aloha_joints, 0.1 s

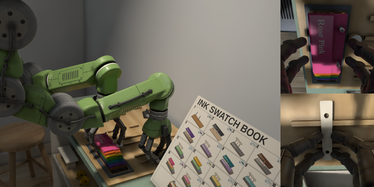R joints 1 -11 58 57 132 131 131, 502 -206 763, 0 0 -100, 100 1 0, 10, tips 18 -13 146, 18 13 146, -18 13 146, -18 -13 145. L joints -46 -12 58 64 124 143 -10, 366 -99 797, 0 0 -100, 100 0 0, 68, tips 18 42 146, 18 -42 147, -18 -42 147, -18 42 146. Torso joints 643. Base. Camera -12 -978 1368, 46 80 -38, 88 -48 5
[-0.806, -0.207, 1.019, 1.118, 2.156, 2.500, -0.178, 0.54, 0.018, 0.042, 0.146, 0.018, -0.042, 0.147, -0.018, -0.042, 0.147, -0.018, 0.042, 0.146, 0.016, -0.189, 1.007, 1.001, 2.305, 2.289, 2.285, 0.08, 0.018, -0.013, 0.146, 0.018, 0.013, 0.146, -0.018, 0.013, 0.146, -0.018, -0.013, 0.145, 0.643, 0.000, 0.000, 0.000]

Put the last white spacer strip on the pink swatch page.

[-0.798, -0.237, 1.095, 1.102, 2.107, 2.562, -0.234, 0.54, 0.018, 0.042, 0.146, 0.018, -0.043, 0.147, -0.018, -0.042, 0.147, -0.018, 0.042, 0.146, 0.016, -0.192, 1.014, 1.001, 2.299, 2.296, 2.281, 0.00, 0.018, 0.013, 0.132, 0.018, -0.022, 0.124, -0.018, -0.023, 0.124, -0.018, 0.022, 0.124, 0.643, 0.000, 0.000, 0.000]
